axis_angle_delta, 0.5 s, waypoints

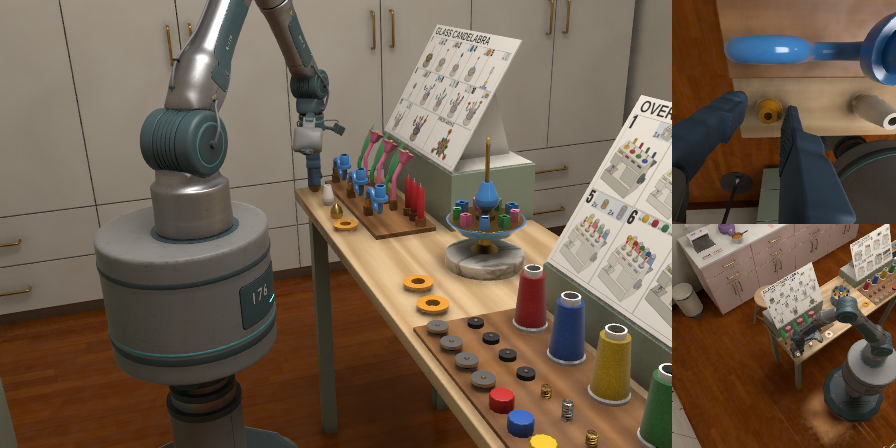R 96 482 792, 1 -4 -100, 32 -95 4, 41. Base. Camera 738 -1107 1330, -32 88 -36, 94 33 -5

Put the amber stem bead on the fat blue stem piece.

position: -0.1 0.2 -1.7; rotation: 0.09 -1.00 0.03 0.5; gripper: 2.2
base: 0.0 0.0 0.0
